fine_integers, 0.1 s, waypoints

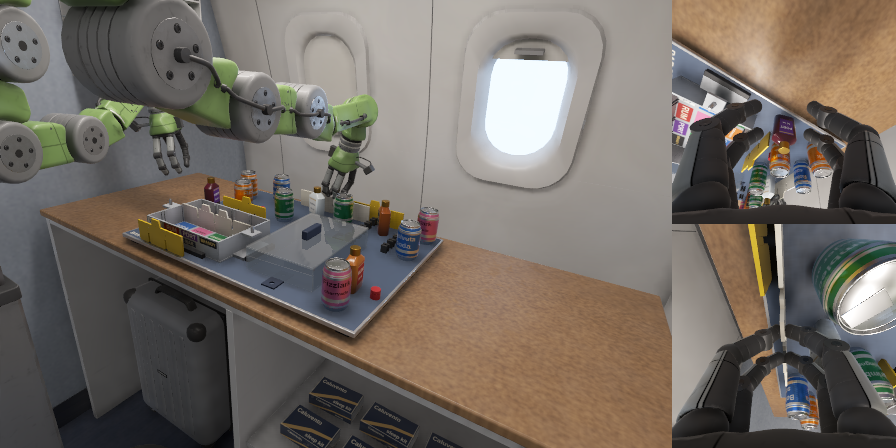R 726 -60 84, 6 28 -96, -100 1 -6, 0, tips 18 -7 146, 18 7 146, -18 7 146, -18 -7 146. L 481 321 143, 10 -14 -98, 82 57 0, 49, tips 18 33 146, 18 -33 147, -18 -33 146, -18 33 146. Base. Camera -196 -629 435, 79 48 -38, 54 -84 5
72594,-6005,8350,-20431,20497,2285,0,1840,-738,14610,1842,685,14610,-1842,701,14614,-1842,-708,14615,48150,32114,14281,13777,26471,-1239,4947,1841,3281,14642,1842,-3266,14650,-1842,-3270,14617,-1842,3291,14629,0,0,0

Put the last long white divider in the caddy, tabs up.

72408,-5875,14848,-20428,20482,2259,0,1825,3216,11419,1842,-4315,9610,-1842,-4299,9614,-1842,4261,9647,48103,32137,14290,13836,26482,-1240,4892,1841,3195,14642,1842,-3293,14651,-1842,-3197,14618,-1842,3244,14629,-48,-1,-1
